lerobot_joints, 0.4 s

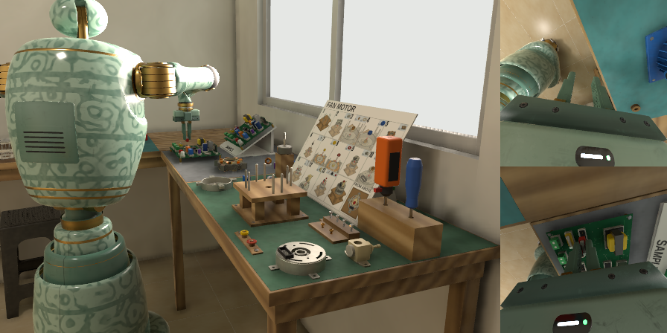R joints 103 18 -105 60 -110 93 -17, 633 -149 64, -1 0 -100, 50 -87 -1, 10. L joints 91 60 -83 123 120 -111 -1, 434 254 95, 0 0 -100, 99 -17 0, 32. Torso joints 238. Base. Camera -1163 -739 389, 96 16 -24, 17 -99 -1
{"right_j1.pos": 102.8, "right_j2.pos": 18.5, "right_j3.pos": -104.5, "right_j4.pos": 60.3, "right_j5.pos": -109.8, "right_j6.pos": 93.1, "right_j7.pos": -16.9, "right_grip.pos": 9, "left_j1.pos": 90.9, "left_j2.pos": 59.6, "left_j3.pos": -82.8, "left_j4.pos": 123.0, "left_j5.pos": 119.7, "left_j6.pos": -111.0, "left_j7.pos": -0.6, "left_grip.pos": 29, "t1.pos": 237.8, "forward.pos": 0.0, "left.pos": 0.0, "turn_left.pos": 0.0}

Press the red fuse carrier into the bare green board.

{"right_j1.pos": 102.1, "right_j2.pos": 17.7, "right_j3.pos": -104.5, "right_j4.pos": 58.7, "right_j5.pos": -109.8, "right_j6.pos": 92.4, "right_j7.pos": -17.2, "right_grip.pos": 0, "left_j1.pos": 90.8, "left_j2.pos": 59.6, "left_j3.pos": -82.8, "left_j4.pos": 123.0, "left_j5.pos": 119.7, "left_j6.pos": -111.0, "left_j7.pos": -0.7, "left_grip.pos": 29, "t1.pos": 237.9, "forward.pos": 0.0, "left.pos": 0.0, "turn_left.pos": 0.0}
